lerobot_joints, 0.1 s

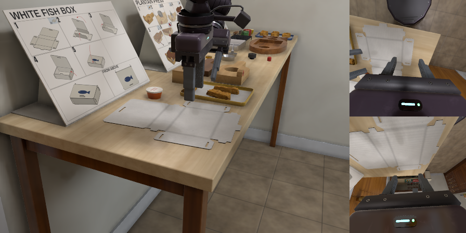R joints 34 55 -67 99 -44 1 32, 415 -112 121, 9 64 -77, -99 14 0, 58. L joints 71 23 -100 93 -68 -16 149, 411 37 132, -2 -9 -100, 13 99 -9, 60. Torso joints 944. Base. Camera 337 664 342, 16 -90 -40, -98 -19 2
{"right_j1.pos": 33.7, "right_j2.pos": 55.1, "right_j3.pos": -66.5, "right_j4.pos": 99.1, "right_j5.pos": -43.6, "right_j6.pos": 0.9, "right_j7.pos": 31.7, "right_grip.pos": 52, "left_j1.pos": 70.7, "left_j2.pos": 23.5, "left_j3.pos": -100.0, "left_j4.pos": 93.0, "left_j5.pos": -68.4, "left_j6.pos": -16.1, "left_j7.pos": 149.3, "left_grip.pos": 55, "t1.pos": 944.3, "forward.pos": 0.0, "left.pos": 0.0, "turn_left.pos": 0.0}

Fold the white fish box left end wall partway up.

{"right_j1.pos": 33.9, "right_j2.pos": 55.3, "right_j3.pos": -66.3, "right_j4.pos": 99.4, "right_j5.pos": -44.0, "right_j6.pos": 0.9, "right_j7.pos": 32.0, "right_grip.pos": 52, "left_j1.pos": 70.9, "left_j2.pos": 23.5, "left_j3.pos": -99.8, "left_j4.pos": 93.2, "left_j5.pos": -68.7, "left_j6.pos": -15.9, "left_j7.pos": 149.5, "left_grip.pos": 55, "t1.pos": 930.7, "forward.pos": 0.1, "left.pos": 0.0, "turn_left.pos": 0.0}
